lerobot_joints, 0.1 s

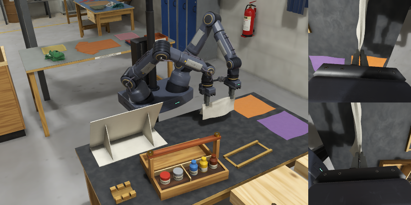R joints -32 57 25 88 -41 61 -9, 378 141 172, 3 0 -100, 100 -9 3, 3. L joints 10 19 -6 113 -25 45 -94, 396 325 172, 1 0 -100, -100 9 -1, 3. Torso joints 591. Base. Camera 1599 -920 1060, -76 43 -48, 51 86 -4
{"right_j1.pos": -31.7, "right_j2.pos": 56.8, "right_j3.pos": 24.8, "right_j4.pos": 88.3, "right_j5.pos": -40.9, "right_j6.pos": 60.8, "right_j7.pos": -8.9, "right_grip.pos": 3, "left_j1.pos": 10.3, "left_j2.pos": 19.0, "left_j3.pos": -5.8, "left_j4.pos": 112.6, "left_j5.pos": -24.6, "left_j6.pos": 44.8, "left_j7.pos": -94.1, "left_grip.pos": 3, "t1.pos": 590.7, "forward.pos": 0.0, "left.pos": 0.0, "turn_left.pos": 0.0}

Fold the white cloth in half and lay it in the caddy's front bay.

{"right_j1.pos": -26.9, "right_j2.pos": 53.6, "right_j3.pos": 24.5, "right_j4.pos": 91.5, "right_j5.pos": -42.9, "right_j6.pos": 59.9, "right_j7.pos": -10.7, "right_grip.pos": 4, "left_j1.pos": 5.2, "left_j2.pos": 21.9, "left_j3.pos": -4.3, "left_j4.pos": 111.0, "left_j5.pos": -25.4, "left_j6.pos": 44.1, "left_j7.pos": -88.0, "left_grip.pos": 5, "t1.pos": 590.9, "forward.pos": 0.2, "left.pos": -0.1, "turn_left.pos": 0.0}
